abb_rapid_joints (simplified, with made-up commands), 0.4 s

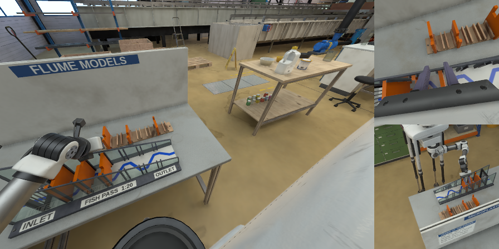R joints -88 86 78 129 109 68 -37, 722 137 162, 64 -7 -76, -11 -99 0, 34. Torso joints 643. Base. Camera 243 -41 591, 65 -36 -67, -49 -87 0
MoveAbsJ [-87.6,86.2,78.1,128.7,108.9,68.4,-36.9], v10, fine, tool0;
g_MoveTo 34.0;
Set_torso [642.7];
Set_base [0.0,0.0,0.0];

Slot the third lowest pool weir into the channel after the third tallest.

MoveAbsJ [-70.2,94.1,79.4,105.8,94.8,79.2,-30.7], v300, fine, tool0;
